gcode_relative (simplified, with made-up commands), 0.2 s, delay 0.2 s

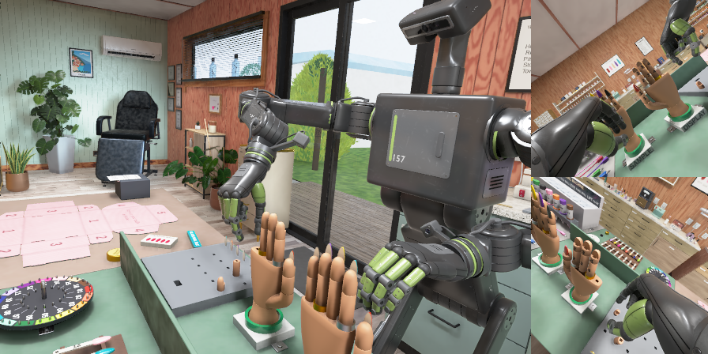R 504 -86 966, -5 20 -98, 98 18 -1, 20, tips 15 21 125, 15 68 126, 6 43 74, -10 40 66, -21 39 59. L 451 177 940, 63 -19 -75, -72 21 -66, 8, tips 15 -36 124, 21 -58 125, 4 -58 125, -12 -58 122, -28 -60 109. Camera 858 461 1218, -57 -80 -21, -82 57 6

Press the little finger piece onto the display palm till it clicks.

T1 G91 G1 X-5.1 Y-20.4 Z-20.2 A-3.9 B-1.8 C2.6 S15.7
T1 M100 (thumb) 0.0 -2.1 -0.5
T1 M100 (index) 0.6 -2.0 0.7
T1 M100 (little) -0.7 -0.1 0.9
T2 G91 G1 X0.0 Y0.0 Z0.0 A0.0 B0.0 C0.0 S7.5
